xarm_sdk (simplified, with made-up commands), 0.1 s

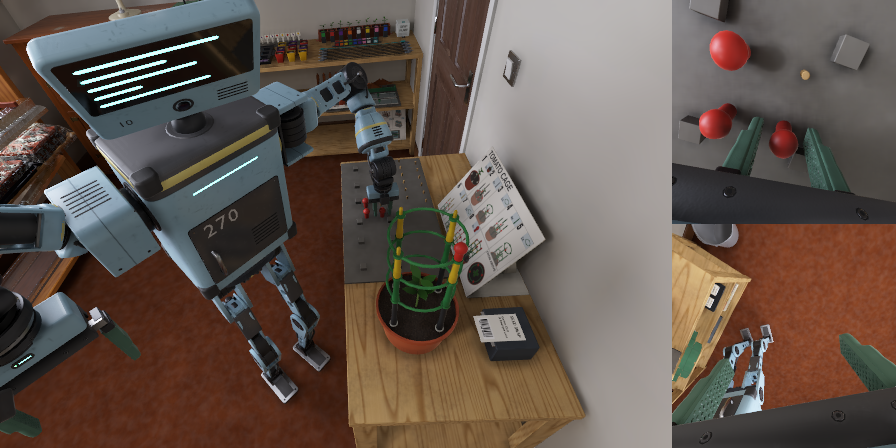R 375 -376 557, 3 0 -100, 0 -100 0, 110. L 131 513 31, -1 0 -100, 64 77 0, 43. Base. Camera 730 -242 973, -53 45 -72, 71 70 -9
right.set_servo_cartesian([375.0, -375.6, 557.0, -180.0, -1.9, -0.1])
right.set_gripper_position(850)
left.set_servo_cartesian([131.1, 512.8, 31.1, -179.8, -0.2, 140.2])
left.set_gripper_position(331)
base.move(0.0, 0.0, 0.0)

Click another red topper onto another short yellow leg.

right.set_servo_cartesian([374.7, -375.5, 557.6, -180.0, -1.9, -0.1])
left.set_servo_cartesian([131.5, 512.5, 28.6, -179.9, -0.2, 140.2])
